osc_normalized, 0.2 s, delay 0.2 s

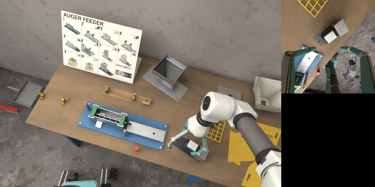R 246 -550 115, -18 18 -97, -94 24 22, 99, tips 0 -56 200, 48 28 200, -49 28 200. Base. Camera 72 -327 933, 46 -6 -89, -5 -100 4

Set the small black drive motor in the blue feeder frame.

[-0.028, -0.052, -0.031, -0.009, 0.028, -0.075, -0.14, 0.000, 0.000, 0.000, 0.000, 0.000, 0.000, 0.000, 0.000, 0.000, 0.000, 0.000, 0.000]
